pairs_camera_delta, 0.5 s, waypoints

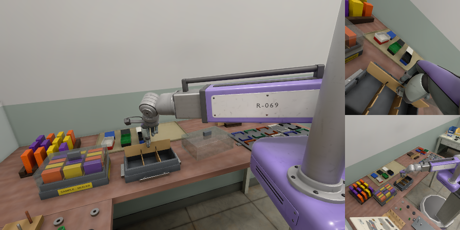R -109 126 716, 5 95 31, -29 -28 92, 0, tips 16 39 122, 24 54 121, 6 54 123, -9 30 70, -18 31 62. Base. Camera 441, -5 -94 -33

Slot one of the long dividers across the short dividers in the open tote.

position x=+2 y=+30 z=+10 rotation rx=+0.8 ry=-0.2 rz=+0.0 grip=+1 thumb thumb_x=+1 thumb_y=+11 thumb_z=-4 index index_x=-1 index_y=-6 index_z=-2 middle middle_x=-1 middle_y=-5 middle_z=-2 ring ring_x=+0 ring_y=+0 ring_z=-6 little little_x=+1 little_y=+0 little_z=-5
